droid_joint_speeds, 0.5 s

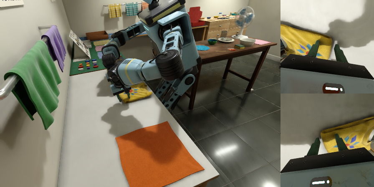R joints 98 -15 -95 63 88 -75 -21, 405 192 816, -17 17 -97, -98 -17 14, 50. L joints 95 72 -93 117 89 -70 -37, 377 324 816, -12 -21 -97, 97 17 -15, 49. Torso joints 424. Base. Camera 375 1073 1349, -11 -82 -56, -98 17 -5

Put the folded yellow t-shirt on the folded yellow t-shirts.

[-0.03, 0.01, -0.01, 0.00, -0.03, 0.05, 0.00, 0.55, -0.04, 0.00, -0.01, -0.02, 0.00, 0.07, -0.04, 0.55, 0.000, 0.000, 0.000, 0.000]
